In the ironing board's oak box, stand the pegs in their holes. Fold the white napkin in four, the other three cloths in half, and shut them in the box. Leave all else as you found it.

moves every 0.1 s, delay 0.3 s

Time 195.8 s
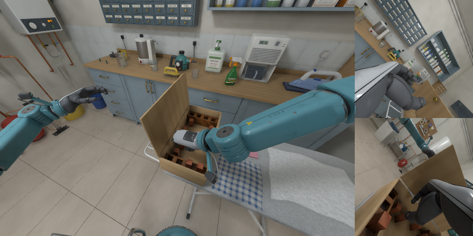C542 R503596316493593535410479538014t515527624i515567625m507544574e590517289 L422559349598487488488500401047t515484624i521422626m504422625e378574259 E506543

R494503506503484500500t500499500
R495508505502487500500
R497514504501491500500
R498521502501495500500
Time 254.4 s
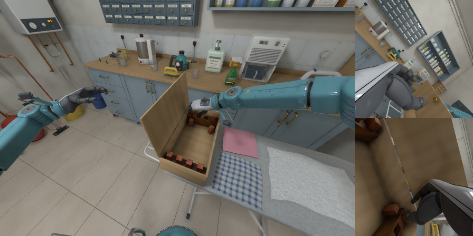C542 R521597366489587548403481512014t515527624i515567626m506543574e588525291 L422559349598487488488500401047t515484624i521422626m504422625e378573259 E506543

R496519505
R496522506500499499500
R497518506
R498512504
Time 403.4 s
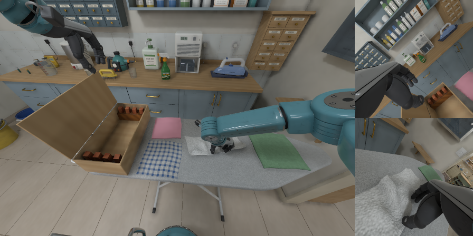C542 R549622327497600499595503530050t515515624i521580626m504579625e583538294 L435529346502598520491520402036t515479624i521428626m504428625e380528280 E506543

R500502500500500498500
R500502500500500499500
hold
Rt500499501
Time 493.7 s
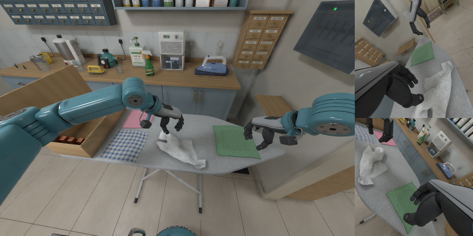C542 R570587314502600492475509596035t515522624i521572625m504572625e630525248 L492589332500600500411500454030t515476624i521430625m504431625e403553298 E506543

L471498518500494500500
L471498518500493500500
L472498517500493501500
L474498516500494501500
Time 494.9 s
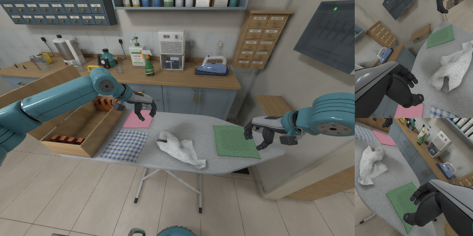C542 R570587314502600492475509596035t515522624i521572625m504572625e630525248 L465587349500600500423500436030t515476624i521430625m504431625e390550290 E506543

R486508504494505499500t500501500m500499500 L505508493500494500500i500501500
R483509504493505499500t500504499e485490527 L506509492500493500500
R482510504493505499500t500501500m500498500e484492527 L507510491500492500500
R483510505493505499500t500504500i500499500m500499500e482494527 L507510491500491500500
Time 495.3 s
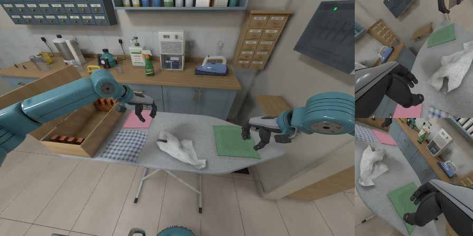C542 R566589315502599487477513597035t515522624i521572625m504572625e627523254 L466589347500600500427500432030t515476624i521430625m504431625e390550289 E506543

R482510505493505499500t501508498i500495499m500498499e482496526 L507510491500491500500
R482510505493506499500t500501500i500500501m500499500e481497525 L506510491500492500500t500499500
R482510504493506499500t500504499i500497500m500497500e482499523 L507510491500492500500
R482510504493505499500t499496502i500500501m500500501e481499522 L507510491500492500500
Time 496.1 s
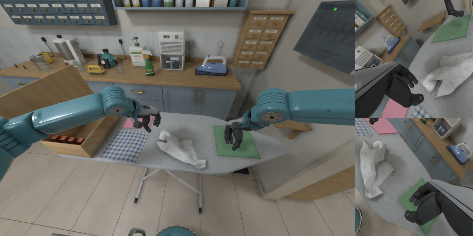C542 R552597318502594467492533594025t515528624i521568625m504568625e613520273 L471597340500600500444500417029t515475624i521431625m504431625e391555289 E506543

R483511501494505500500 L505508494500494500500
R484511500493505501500 L503508496500495500500
R484512500493506501500i500499500 L503508497500496500500
R484512500494506501500 L503508497500496500500
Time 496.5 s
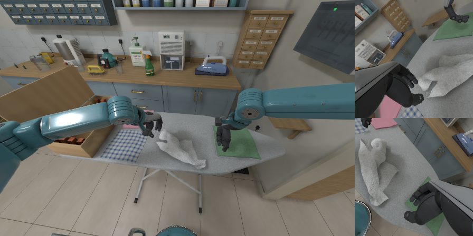C542 R544602319499590457501543590028t515526624i521569625m504568625e603523283 L474601336500600500455500411029t515475624i521431625m504432625e394559290 E506543

R484511499494505501500 L503508497500496500500
R484511498494505501500 L503507497500496500500
R484511499494506500500i500501500e483506510 L503507497500496500500
R485512499494505500500t500504499i500499500m500499500 L502508498500496500500
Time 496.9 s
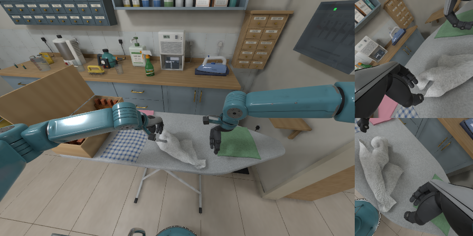C542 R537607319494585448508552585027t515526624i521568625m504568625e596527288 L475605335500600500461500408028t515475624i521431625m504432625e396561290 E506543

R487511499495504501500t500501500i500500501 L502508498500497500500e503502501
R491510499497503501500t500505499i500498500 L501508499
R496509499t500499500i500500501 L501509499
R498509499i500500499 L500510499
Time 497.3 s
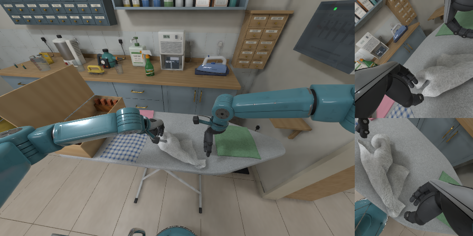C542 R530611318490580441513560579025t515527624i521567625m504568625e590530291 L476608334500600500466500406028t515475624i521431625m504432625e397563291 E506543

R499509499t500497501i500501500 L500509500
R499508499 L500510500
R499507499 L500510500
R499507498 L500509500
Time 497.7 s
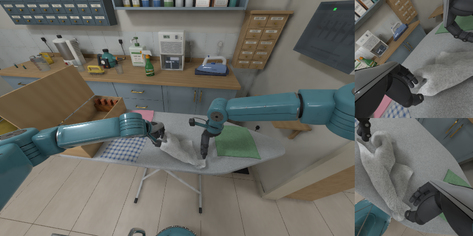C542 R528615317488579440515561578025t515527624i521567625m504567625e588533292 L477612333500600500467500406028t515475624i521431625m504432625e397565290 E506543

R499506497 L500508500
R498503495 L500507500
R498501493 L500506500
R498500492 L500505500
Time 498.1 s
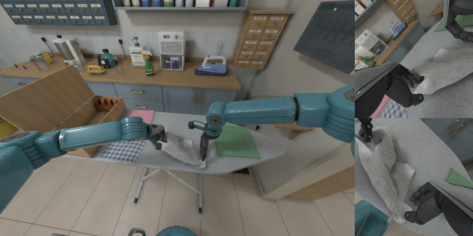C542 R528618316488579440515561578027t515526625i521568625m504567625e588534292 L477616333500600500467500406028t515475624i521431625m504432625e398566289 E506543

R499500493 L500504500
R499500494
R499500493
R499500493
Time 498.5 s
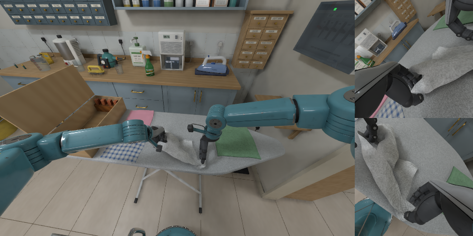C542 R527619314488579440515561578027t515526625i521568625m504567625e588534292 L477618333500600500467500406028t515475624i521431625m504432625e398567289 E506543

R499500494
R500500496
R500500498
hold
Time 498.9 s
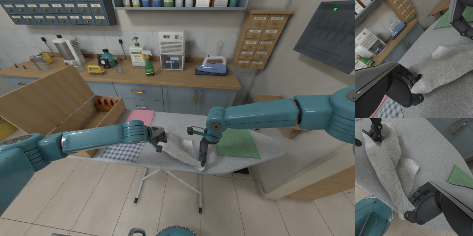C542 R526619311488579440515561578027t515526625i521568625m504567625e589534292 L477618334500600500467500406028t515475624i521431625m504432625e398568289 E506543

hold
R500500499501500499500t500499500m500501500
R499499498503501499500t500498500i500502500m500503500
R499499496507501499500t500497500i500503500
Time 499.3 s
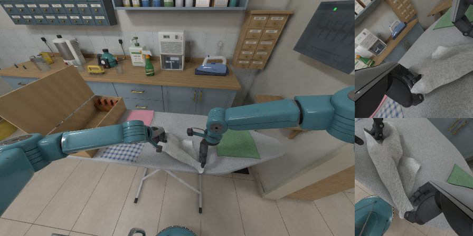C542 R526619310488579440515561578027t515526625i521568625m504567625e589534292 L477618333500600500467500406028t515475624i521431625m504432625e398568289 E506543

R499499495510502498500t500498500i500502500e501489499
R499499494512502498500t500495500i500504500m500504500e498489500
R498500493512502497500t500498500i500502500m500502500e496491501
R498501494512502497500t500496500i500504500m500504500
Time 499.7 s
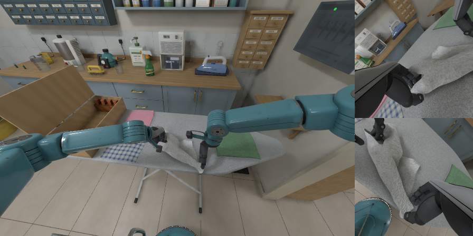C542 R526618309489584448517553583031t515524625i521570625m504570625e589531292 L477618333500600500467500406028t515475624i521431625m504432625e398568289 E506543

R499501495512501497500t500498500i500502500m500502500
R499502496512501497500t500498500i500502500m500502500
R499502497512501496500
R499503497512501496500t500499500
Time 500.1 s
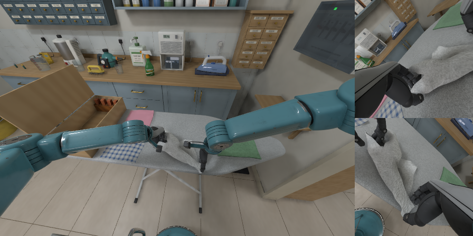C542 R525619307491592462521539590038t515521625i521573626m504574625e588528292 L477618333500600500467500406028t515475624i521431625m504432625e398567289 E506543

R499503497513501497500
R499503497512501497500
R499502497511501497500m500501500e486503505
R499502497508501498500
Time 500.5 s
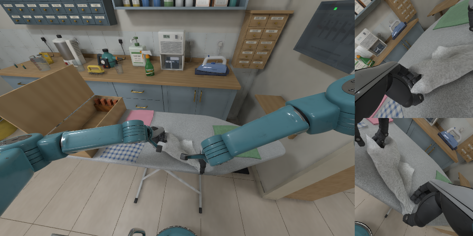C542 R525620306496598482524519595040t515519625i521575626m504575625e584530294 L477618333500600500467500406028t515475624i521431625m504432625e398567289 E506543

R499501498505501499500
R499501499503500499500
R500500500
R500500500500500500500
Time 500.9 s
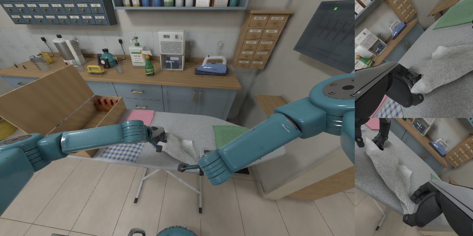C542 R525621306498600494526506596041t515519625i521575626m504576625e579531295 L477618333500600500467500406028t515475624i521431625m504432625e398567289 E506543

hold
Rm500499500
R500500501 Lt500496499i500502499m500501499
R501500501t500503500i500497500m500498500 Lt500498500i500502500m500502500
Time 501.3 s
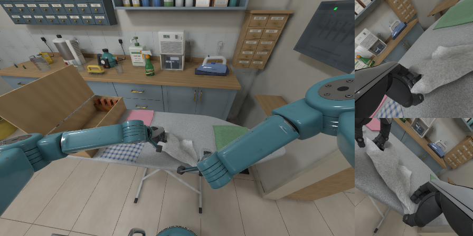C542 R525621306499600495526505597041t515519625i521575626m504576625e579531295 L477618333500600500467500406028t515475624i521431625m504432625e398567289 E506543

R501500502i500498500m501500500 Lt500498500i500501500m500501500
R501500503t501508499i500495499m500498500 Lt500495499i500503500m500502500
R501500503t500504500i500495500m500496500 Lt500497500i500503500m500503500
R501500503t500504500i500495500 Lt500499500i500501500m500501500
R501500503t500503500i500496500m500495500 Lt500495499i500503499m500502499
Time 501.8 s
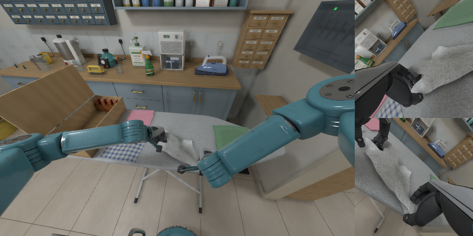C542 R525621306499600495526505596037t515521625i521573626m504574625e579531295 L477618333500600500467500406025t515472624i521433625m504433625e398567289 E506543

R501500503t500504500i500495500m500495500 Lt500498500i500503500m500504500
R501501503t500504500i500495500m500495500 Lt500498501
R501501503t500504500i500495500m500494500 Lt500499501i500502501m500503501
R501500503t500504500i500495500 Lt500498501i500503501m500504501
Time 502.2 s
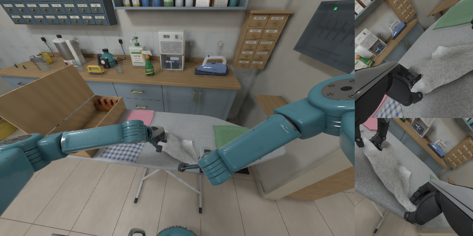C542 R526621308499600495526505596026t515526624i521567625m504569625e580531295 L477618333500600500467500406017t515468623i521436624m504436624e398567289 E506543

R501500503t500504500i500495500m500495500 Lt500496500i500504500m500505500
R501501503t500505500i500495500m500495500 Lt500495500i500506500m500506500
R501501503t500505500i500495500m500495500 Lt500495500i500506500m500506500
Rt500505500m500495500 Lt500495500i500505500m500505500
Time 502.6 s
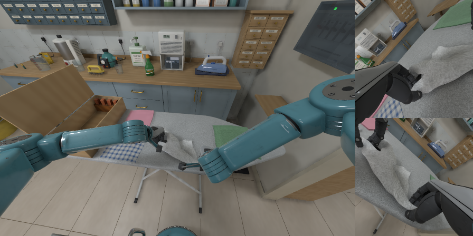C542 R526621309499600495526505596016t515531625i521561626m504563625e580531295 L477618333500600500467500406012t515466625i521439626m504441626e398567289 E506543

Rt500504499i500497499m500499500 Lt500495500i500506500m500506500
Rt501510497i499493498m500497499 Lt500495500i500506499m500506499
Rt501515495i499490496m500495498 Lt500493499i500507498m500506499
R500500501t501514495i499490497 Lt500494499i500505499m500502499
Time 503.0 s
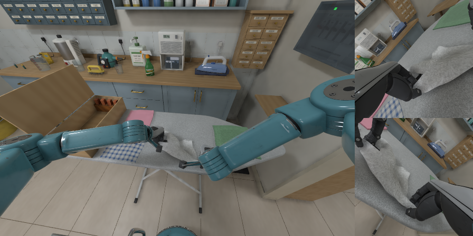C542 R526621310499600495526505596005t515536625i521556626m504557625e581531295 L477618333500600500467500406000t516461625i521446626m504447626e398567289 E506543

Lt500489496i499508497m501504498
Rm500496498 Lt501483494i498513496m501506497
Rt501515495i500490496 Lt501480492i498514494m501507496
hold
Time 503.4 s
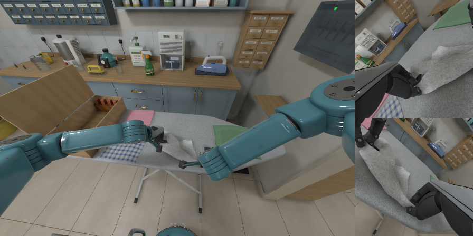C542 R526621310499600495526505596000t515539624i521553625m504555624e581531295 L477618333500600500467500406000t516461626i522447626m504450626e398567289 E506543

Ri499490496
Rm501496499 Li500514495
hold
hold
